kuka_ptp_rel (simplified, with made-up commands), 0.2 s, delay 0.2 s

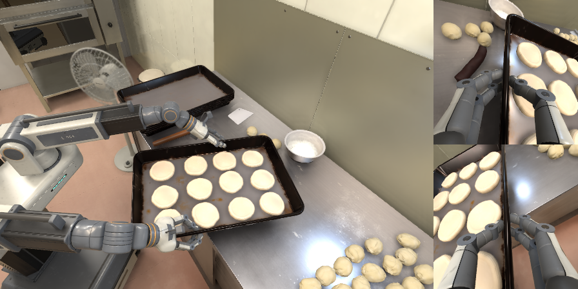R joints -9 96 150 32 -55 71, 750 45 122, 56 52 -64, 43 -85 -31, 0, tips 0 -9 144, 12 12 146, -12 4 146. L joints 24 96 118 13 -46 98, 729 430 124, 77 17 -62, 44 -84 32, 1, tips 0 11 144, 12 -12 146, -12 -3 146. Torso joints 509. Camera 904 -268 854, -19 67 -72, 96 28 0

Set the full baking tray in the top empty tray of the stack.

R: PTP_REL {A1 -0.39, A2 0.08, A3 -2.1, A4 -0.30, A5 0.14, A6 0.45}
R: GRIP(0.0)
L: PTP_REL {A1 0.57, A2 0.13, A3 -1.1, A4 0.58, A5 -0.25, A6 -0.72}
L: GRIP(0.0)
